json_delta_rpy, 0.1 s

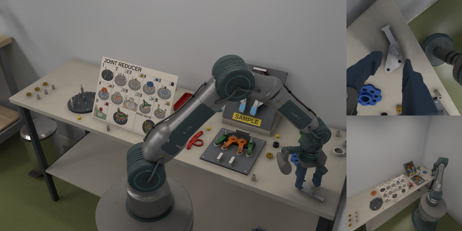R 451 -364 882, -5 4 -100, -76 64 6, 52. Base. Camera -538 -680 1911, 59 56 -59, 66 -75 -5

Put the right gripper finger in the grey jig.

{"arm": {"position": {"x": 0.5, "y": -0.3, "z": -5.2}}}
